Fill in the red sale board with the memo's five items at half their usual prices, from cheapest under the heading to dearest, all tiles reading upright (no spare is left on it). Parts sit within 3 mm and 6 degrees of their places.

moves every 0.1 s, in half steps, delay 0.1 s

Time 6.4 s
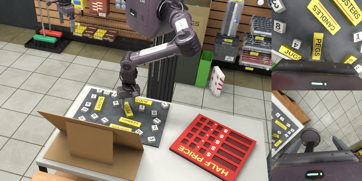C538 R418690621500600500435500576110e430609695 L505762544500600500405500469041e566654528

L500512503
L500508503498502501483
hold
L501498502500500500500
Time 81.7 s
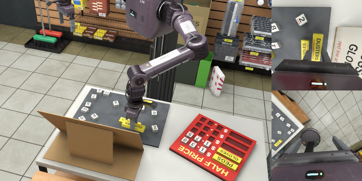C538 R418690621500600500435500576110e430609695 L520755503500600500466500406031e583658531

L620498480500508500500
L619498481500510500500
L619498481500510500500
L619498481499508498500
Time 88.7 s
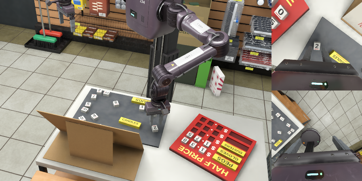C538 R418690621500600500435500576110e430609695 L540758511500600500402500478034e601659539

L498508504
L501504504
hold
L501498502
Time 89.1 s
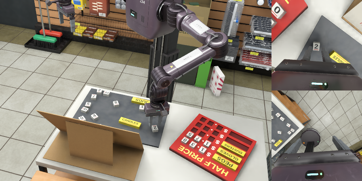C538 R418690621500600500435500576110e430609695 L539760511500600500403500478034e600659539

hold
hold
L501506502
L503516503e492498493
L503518503e489500493
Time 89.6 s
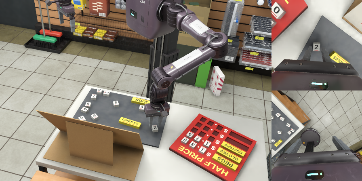C538 R418690621500600500435500576110e430609695 L540762511500600500403500478034e600659538

L500516503e493500495
L500512503
L500506503500500500484
hold
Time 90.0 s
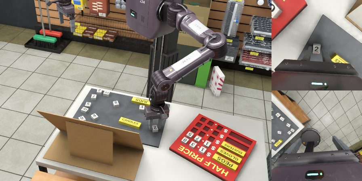C538 R418690621500600500435500576110e430609695 L540765511500600500403500478034e599659538

hold
hold
hold
hold
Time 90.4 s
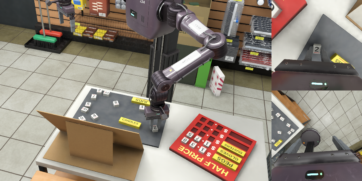C538 R418690621500600500435500576110e430609695 L540765511500600500403500478025e599659538

L501496502
L501484502
L501470502498500501490
L511462501500504500500
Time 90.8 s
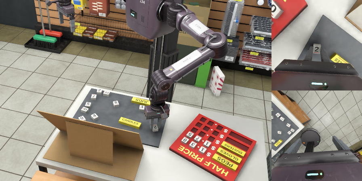C538 R418690621500600500435500576110e430609695 L540763511500600500403500478025e599659538

L526460500500510500500
L549470494500518500500
L574482489500526500500
L598492485500534500500
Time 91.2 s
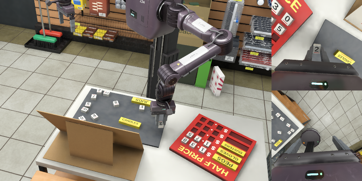C538 R418690621500600500435500576110e430609695 L548756510500600500401500488025e606658542

L617498479500540500500
L623500480500544500500e546494547
L623498480499544498500e541498544
L623498480499544498500e533496540
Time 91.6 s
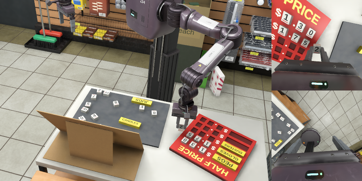C538 R418690621500600500435500576110e430609695 L577755504500600500403500523025e620656556

L621498481500544500500e525494534
L607498483500540500500
L588500485500534500500
L565506488499524498500
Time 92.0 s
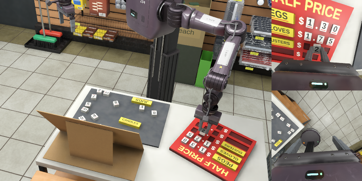C538 R418690621500600500435500576110e430609694 L599755500500600500413499549025e624654561

L543514493499516498500
L523518497
L511518501500504500500
L504514505
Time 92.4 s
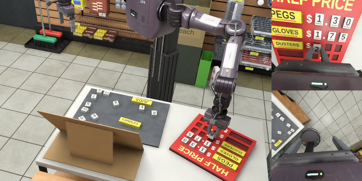C538 R418690621500600500435500576110e430609694 L608759498500600500418500558025e624653561

L500508503
L500504503
hold
hold
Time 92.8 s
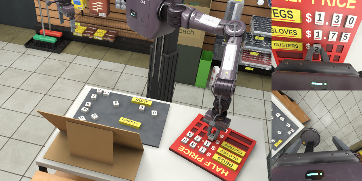C538 R418690621500600500435500576110e430609694 L608761498500600500419500558025e623654560

hold
L500500503
L500504503498498501500
L500508503
L500508503
L501506502
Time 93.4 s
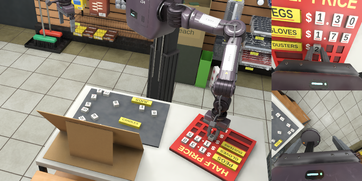C538 R418690621500600500435500576110e430609694 L608763498499600500418500557025e623654560

L500506503
hold
hold
hold
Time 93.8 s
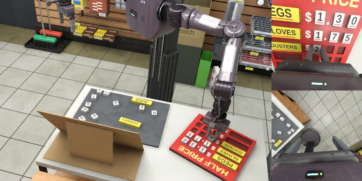C538 R418690621500600500435500576110e430609694 L608764498500600500418500558025e623654559

hold
L500500503
hold
hold
L500500503500500500510
L500500503500500500506
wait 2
L501490502
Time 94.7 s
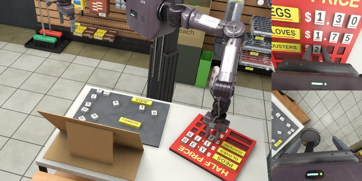C538 R418690621500600500435500576110e430609694 L608764498500600500418500558031e623654559

L503476503
L495466507500502500509
L486464511500506500500
L468472521500512500500e511502514
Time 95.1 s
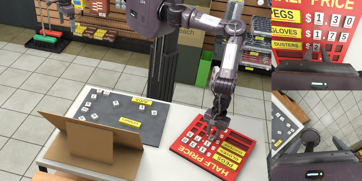C538 R418690621500600500435500576110e430609695 L606758499500600500419500559031e624653562

L447488533500518500500
L424496546500526500500
L406498558500534500500
L392498564500538500500e495504491
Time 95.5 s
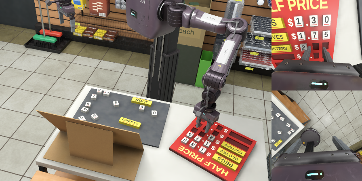C538 R418690621500600500435500576110e430609694 L593757507500600500430500571040e626653564

L391498565500538500500e485508479
L392498564500538500500e479508468
L394500566500538500500e472512459
L392498564501540502500
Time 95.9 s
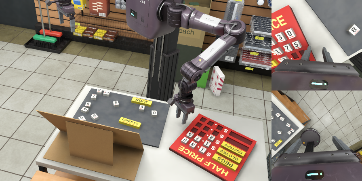C538 R418690621500600500435500576110e430609694 L566757523500600499458501591040e622654558

L392498564501540502500
L391498565500538500500
L392498567500538500500
L400498561500536500500
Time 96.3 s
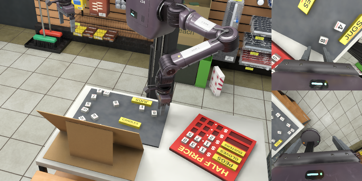C538 R418690621500600500435500576110e430609694 L544757535500600500483500599040e612656548

L414498552500530500500
L434500543501524502500
L454500529500518500500
L471504518500510500500
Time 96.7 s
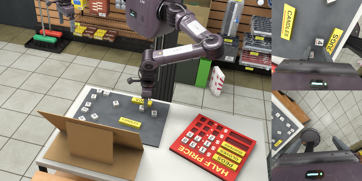C538 R418690621500600500435500576110e430609694 L527757546500600500505500600040e596660536

L486510511
L497512505500502500500
L500510503
hold
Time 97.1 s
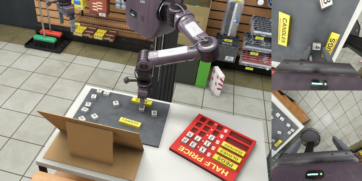C538 R418690621500600500435500576110e430609695 L524760548500600500509500600040e590662534

hold
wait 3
L503500500
hold
hold
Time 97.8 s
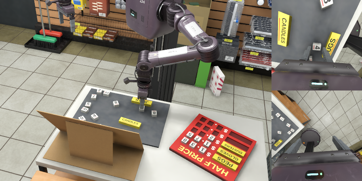C538 R418690621500600500435500576110e430609695 L524760547500600500509500600040e590662534

hold
L501506502
L501516502
L501520502e491500495
L501518502
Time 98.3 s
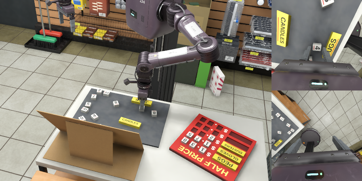C538 R418690621500600500435500576110e430609695 L524762547500600500509500600040e590663534

L498512501
L501506504500500500484
hold
L501500502
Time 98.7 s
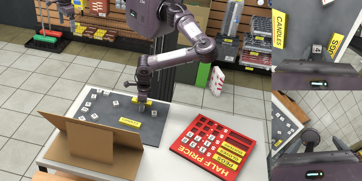C538 R418690621500600500435500576110e430609695 L524765547500600500509500600040e588663533

hold
hold
L500498503
L500496503
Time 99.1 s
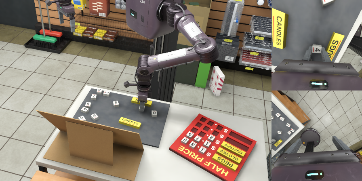C538 R418690621500600500435500576110e430609695 L524765547500600500509500600031e588663533

L500484503
L503470500500498500490
L510462497500490500500
L519462492500480500500
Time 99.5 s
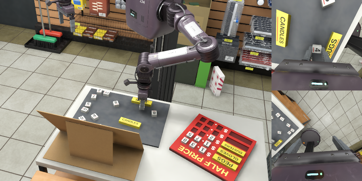C538 R418690621500600500435500576110e430609695 L524761547500600500507500600031e590662534

L539472481500462500500
L559482471500444500500
L577492458500424500500
L592498451500410500500
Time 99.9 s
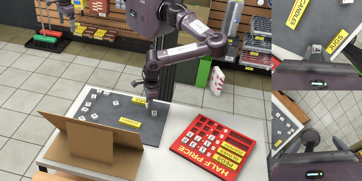C538 R418690621500600500435500576110e430609695 L537755540500600500464500593031e605658542

L596500447500404500500
L595498449500404500500
L595498449499404498500e550492552
L595498449499404498500e542498548
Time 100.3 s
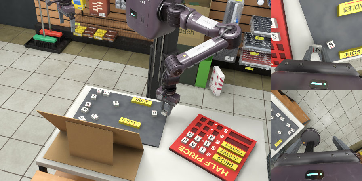C538 R418690621500600500435500576110e430609694 L558755528500600500410500543031e619654555

L593498450499404498500e531496542
L595500449499404498500e525494534
L596500450499404498500e521502529
L593498450500406500500
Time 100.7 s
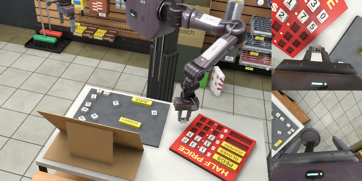C538 R418690621500600500435500576110e430609694 L580756516500600500405500470031e626654564

L583498456500416500500
L568498463499430498500
L548506474499450498500
L533514484499468498500
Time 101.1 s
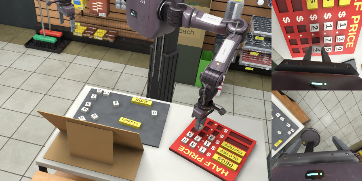C538 R418690621500600500435500576110e430609694 L595756507500600500434500425031e626654565

L519518492499482498500e498510491
L509518498500492500500
L501514502
L500508503
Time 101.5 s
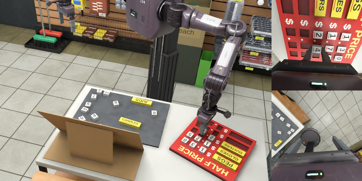C538 R418690621500600500435500576110e430609694 L598760505500600501442500419031e626656564

L500502503
hold
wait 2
L500502503
L500506503
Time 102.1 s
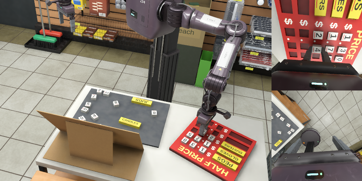C538 R418690621500600500435500576110e430609694 L598761505500600500441500419031e625656563

L500508503
L500508503
L500508503
L501508502
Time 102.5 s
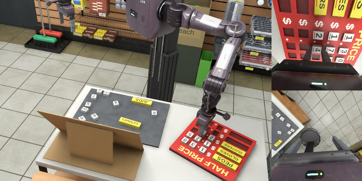C538 R418690621500600500435500576110e430609694 L597763506500600500441500419031e625656563

hold
hold
hold
L501498502497500500510
L501498502497500500506
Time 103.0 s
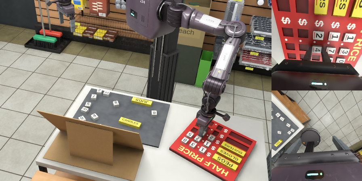C538 R418690621500600500435500576110e430609694 L597764506500600501441501419031e625656562

hold
L501498502500500500500
hold
hold
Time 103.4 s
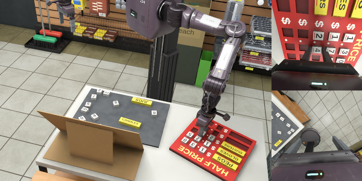C538 R418690621500600500435500576110e430609694 L598764505500600500441500419037e625656563

L500490503
L500476503
L495466504500500500497
L484464503500502500497
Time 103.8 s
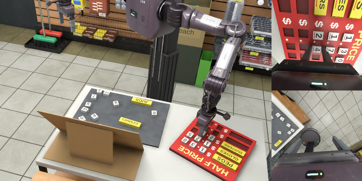C538 R418690621500600500435500576110e430609694 L598762505500600500441500419037e625655563

L463474502500508500500
L437488505500512500500
L410496503500516500500
L387498504500522500500
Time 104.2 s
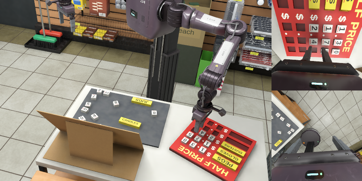C538 R418690621500600500435500576110e430609694 L587757506500600500436500423034e623655560

L376498506500524500500
L373498505500524500500
L374498504500524500500
L376496506500524500500
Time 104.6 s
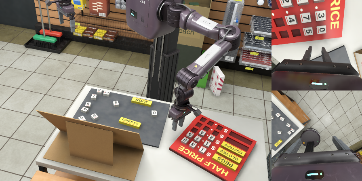C538 R418690621500600500435500576110e430609694 L563757506500600500424500435034e614656549

L376498506500524500500
L373498505498524501500e404506442
L373496505498524501500e396500448
L374496504500524500500
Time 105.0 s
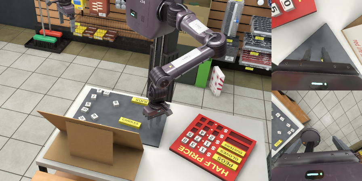C538 R418690621500600500435500576110e430609695 L530757507500600500412500452034e589658533

L374498507500526500500
L374498507500524500500
L374496504498524501500
L376496506498524501500
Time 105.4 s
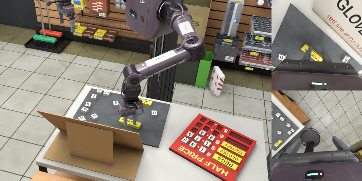C538 R418690621500600500435500576110e430609695 L506757507501600500405501467034e570659528

L384498506498522501500
L399498505500520500500
L423498503500516500500
L447498504498510501500
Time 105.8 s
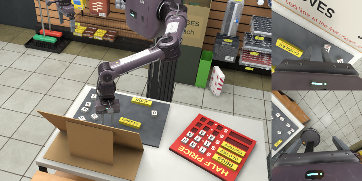C538 R418690621500600500435500576110e430609695 L477757508501600500401501486034e540661531

L470504504498506501500
L488510502
L497512500
L500508500
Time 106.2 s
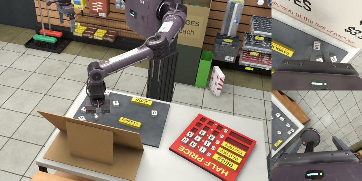C538 R418690621500600500435500576110e430609695 L471759508501600500401501490034e535662533

L501504502
hold
hold
hold
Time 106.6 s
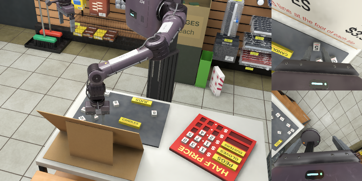C538 R418690621500600500435500576110e430609695 L471760508500600500401500490034e535663533

hold
L503508503
L503516503
L501518502500502500500
L501516502
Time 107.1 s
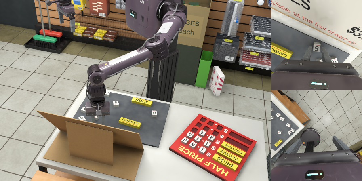C538 R418690621500600500435500576110e430609695 L471762508500600500401500490034e535664533

L501512502
L501508502500500500484
L503502503
hold
